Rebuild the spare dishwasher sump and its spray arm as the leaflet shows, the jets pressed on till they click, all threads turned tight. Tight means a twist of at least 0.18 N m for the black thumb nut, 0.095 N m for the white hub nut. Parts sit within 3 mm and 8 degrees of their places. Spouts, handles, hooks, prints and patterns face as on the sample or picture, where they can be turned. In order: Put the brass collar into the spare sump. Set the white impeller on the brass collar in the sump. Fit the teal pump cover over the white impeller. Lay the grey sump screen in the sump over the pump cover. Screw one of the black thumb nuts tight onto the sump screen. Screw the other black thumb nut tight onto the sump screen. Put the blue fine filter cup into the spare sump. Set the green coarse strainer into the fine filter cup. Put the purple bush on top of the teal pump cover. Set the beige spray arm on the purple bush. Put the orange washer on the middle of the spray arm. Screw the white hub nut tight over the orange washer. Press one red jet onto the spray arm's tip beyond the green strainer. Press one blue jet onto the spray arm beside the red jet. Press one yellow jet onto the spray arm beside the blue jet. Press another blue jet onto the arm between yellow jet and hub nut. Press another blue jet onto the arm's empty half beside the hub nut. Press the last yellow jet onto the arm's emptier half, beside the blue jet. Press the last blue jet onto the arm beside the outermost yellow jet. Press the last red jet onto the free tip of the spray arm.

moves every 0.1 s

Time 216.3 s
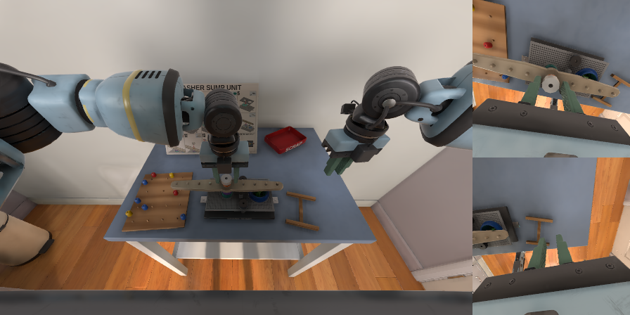C546 R566584317500600500599500510021e627529269 L493594317500600500599500512040e419528298 E500546

L500500500500448500500
L500500500500447500500
L500500500500447500500e501491498
L500500500500451500500
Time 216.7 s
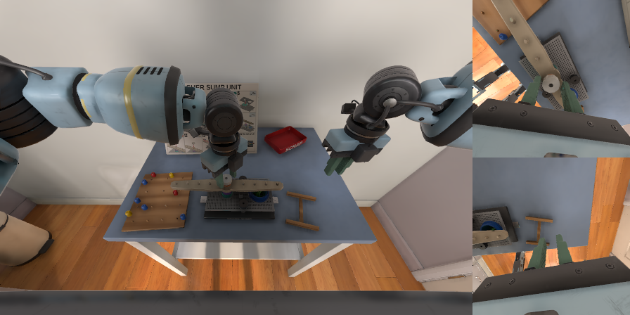C546 R566584317500600500599500510021e627528269 L493594317500600500562500578040e420524297 E500546

L500500500500470500500
L500500500501489500500
hold
L500500500500500500486
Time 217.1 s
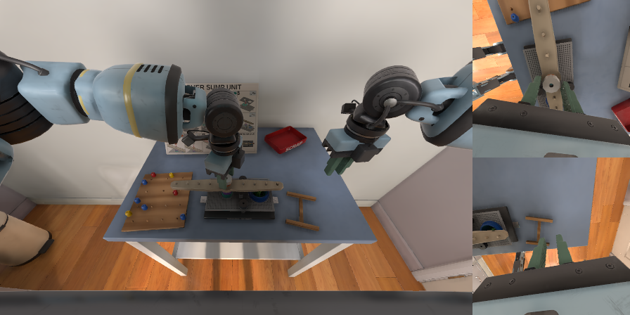C546 R566584317500600500599500510021e627528269 L493594317499600501538500592040e421523297 E500546

L500500500
hold
hold
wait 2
L500500500500513500500
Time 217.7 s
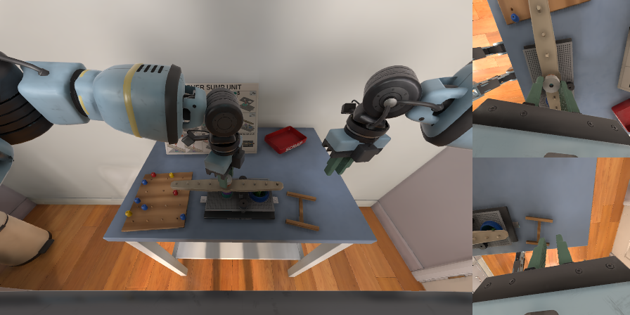C546 R566584317500600500599500510021e627528269 L493594317499600500540500592031e421523297 E500546

L500500500500526500500
L500500500500531500500
L500500500500529500500e498502500
L500500500500518500500
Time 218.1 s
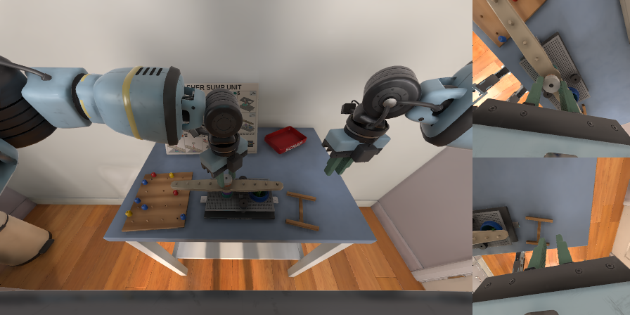C546 R566584317500600501599500510021e627529269 L493594317500600501575500567031e420525298 E500546

hold
L500500501499501500500
hold
L500500500500500500500
hold
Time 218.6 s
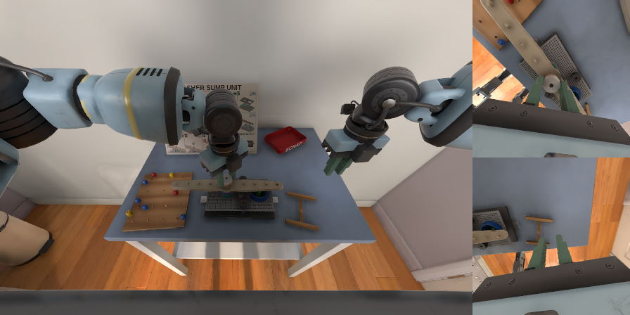C546 R566584317500600500599500510021e627529269 L493594317500600501576500565031e420525298 E500546

hold
L500500500500522500500
L500500501500541500500
L500500501500531500500e501503501
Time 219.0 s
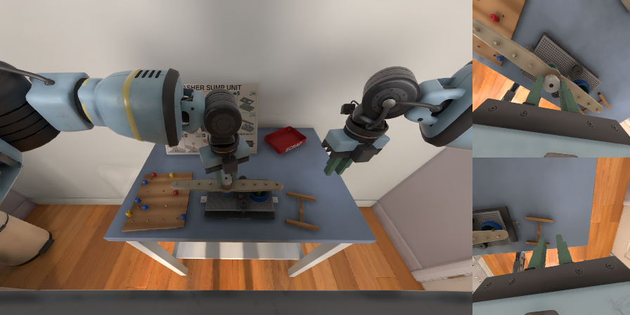C546 R566584317500600500599500510021e627529269 L493595317500600501592500539031e419527298 E500546

hold
hold
hold
L501500501500522500500
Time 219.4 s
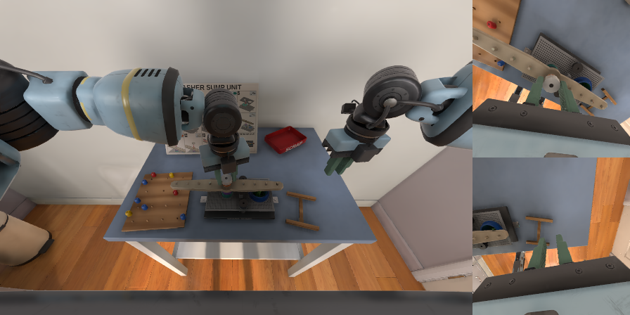C546 R566584317500600501599500510021e627528269 L493594317500600501597500526031e419526298 E500546

L501500501500541500500
L501500501500530500500
L501500501500511500500
hold
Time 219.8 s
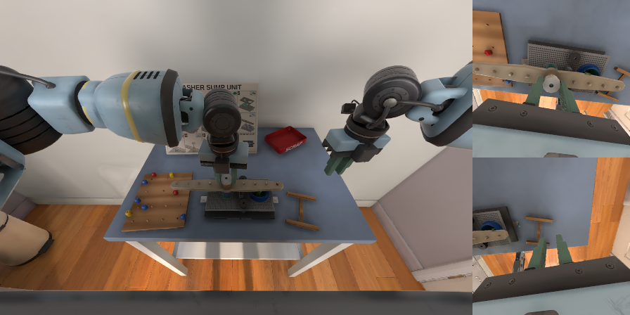C546 R566584317500600501599500510021e627528269 L493594317501600500600499490031e419529298 E500546

hold
L501499501500522501500e502498500
L501499501500540501500
L501499501500530500500
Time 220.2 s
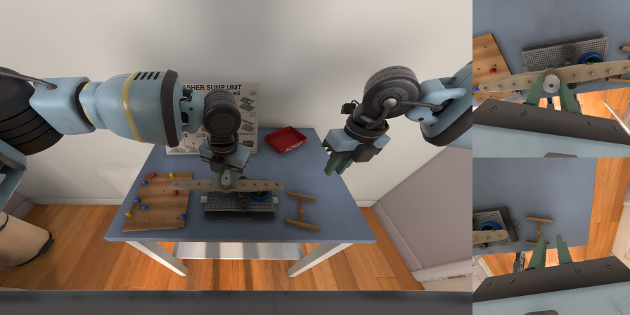C546 R566584317500600501599500510021e627528269 L493594317500600500592500461031e419529298 E500546

L501499501500511500500
hold
hold
L501499501500522500500e501499500
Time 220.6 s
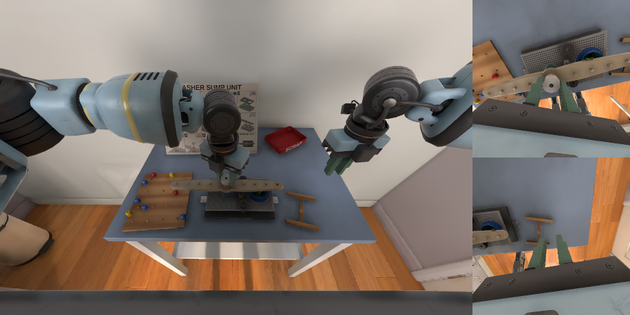C546 R566584317500600500599500510021e627529269 L493594317501600500586499449031e419530298 E500546

L501499501500541500500
L501499501501531500500
hold
hold
